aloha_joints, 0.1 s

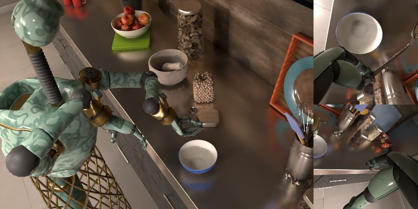R joints 154 36 76 120 110 81 -100, 327 -85 357, 0 0 -100, 100 0 0, 81, tips 13 -10 103, 18 89 104, 3 90 105. L joints 70 33 112 114 31 96 99, 496 143 212, 91 38 -15, 1 34 94, 0, tips 14 -34 104, 18 -42 105, 7 -44 105. Torso joints 826. Camera 651 -636 1092, -26 67 -69, 96 26 -11
[1.214, 0.568, 1.956, 1.983, 0.538, 1.683, 1.726, 0.00, 0.014, -0.034, 0.104, 0.018, -0.042, 0.105, 0.007, -0.044, 0.105, 2.681, 0.623, 1.326, 2.096, 1.912, 1.421, -1.743, 1.00, 0.013, -0.010, 0.103, 0.018, 0.089, 0.104, 0.003, 0.090, 0.105, 0.826]

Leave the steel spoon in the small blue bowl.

[1.199, 0.418, 1.905, 1.873, 0.473, 1.601, 1.761, 0.00, 0.021, -0.074, 0.076, 0.014, -0.007, 0.078, 0.004, -0.034, 0.100, 2.682, 0.625, 1.327, 2.097, 1.913, 1.421, -1.743, 1.00, 0.013, -0.010, 0.103, 0.018, 0.089, 0.104, 0.003, 0.090, 0.105, 0.826]
